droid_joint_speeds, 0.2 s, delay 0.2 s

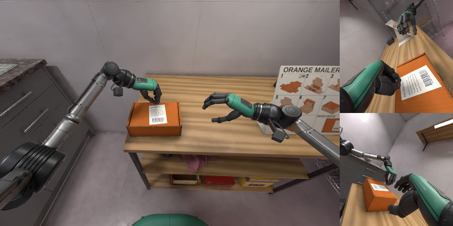R joints 13 59 -16 108 135 -42 -71, 473 -155 934, 22 70 -69, 40 58 71, 50, tips 15 14 124, 21 79 125, 4 79 125, -12 80 121, -27 82 109. L joints 53 24 -31 78 79 -75 -50, 582 64 896, 7 -23 -97, -24 94 -24, 0, tips 15 -44 123, 21 -54 125, 4 -49 125, -13 -51 121, -27 -53 109. Torso joints 235. Base. Head 0 39. Camera 143 0 1287, 68 0 -73, 0 -100 0

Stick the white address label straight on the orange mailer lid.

[0.03, -0.01, -0.02, -0.02, -0.01, 0.00, 0.01, 0.48, 0.000, 0.000, 0.000, 0.000, 0.000, 0.000, 0.000, 0.000, 0.000, 0.000, 0.000, 0.000, 0.000, 0.000, 0.000, -0.35, 0.07, -0.10, 0.73, -0.37, 0.23, 0.66, 1.00, 0.000, 0.000, 0.000, 0.000, 0.000, 0.000, 0.000, 0.000, 0.000, 0.000, 0.000, 0.000, 0.000, 0.000, 0.000, 0.000, 0.000, 0.000, 0.00, 0.00, 0.00]
